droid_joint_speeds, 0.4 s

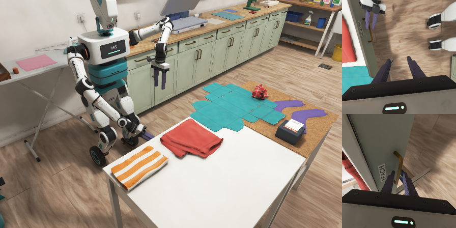R joints 74 23 -125 53 -114 -11 148, 704 -114 47, 66 52 -55, -65 1 -76, 30. L joints 120 26 -118 92 116 -69 -35, 502 104 294, 8 -10 -99, -100 3 -9, 59. Torso joints 322. Base. Camera 1533 -891 1099, -55 60 -59, 72 69 3

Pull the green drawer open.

[0.00, -0.02, -0.03, -0.03, -0.01, -0.02, 0.04, 0.77, 0.00, 0.00, 0.00, 0.00, 0.00, 0.00, 0.00, 0.54, 0.000, 0.000, 0.000, 0.000]
